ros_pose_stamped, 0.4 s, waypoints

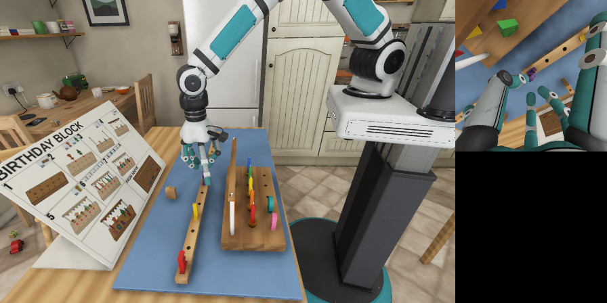R 547 313 104, -3 0 -100, 98 21 -3, 25, tips 0 -20 147, 113 -36 129, 12 17 146, -12 16 146, -113 -37 129. Base. Camera 311 825 473, 25 -83 -51, -96 -27 -2
pose: {position: {x: 0.5467, y: 0.3133, z: 0.1038}, orientation: {x: -0.627, y: -0.779, z: 0.012, w: 0.012}}
gripper: {position: 0.0249}
thumb: {thumb_x: 0.0000, thumb_y: -0.0203, thumb_z: 0.1467}
index: {index_x: 0.1129, index_y: -0.0364, index_z: 0.1291}
middle: {middle_x: 0.0122, middle_y: 0.0166, middle_z: 0.1462}
ring: {ring_x: -0.0120, ring_y: 0.0164, ring_z: 0.1464}
little: {little_x: -0.1132, little_y: -0.0368, little_z: 0.1288}
base: {forward: 0.0000, left: 0.0000, turn_left: 0.000}

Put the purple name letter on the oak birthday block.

pose: {position: {x: 0.5470, y: 0.3141, z: 0.0722}, orientation: {x: -0.627, y: -0.779, z: 0.009, w: 0.009}}
gripper: {position: 0.0256}
thumb: {thumb_x: 0.0000, thumb_y: -0.0204, thumb_z: 0.1467}
index: {index_x: 0.1136, index_y: -0.0371, index_z: 0.1284}
middle: {middle_x: 0.0127, middle_y: 0.0172, middle_z: 0.1465}
ring: {ring_x: -0.0121, ring_y: 0.0170, ring_z: 0.1467}
little: {little_x: -0.1136, little_y: -0.0371, little_z: 0.1284}
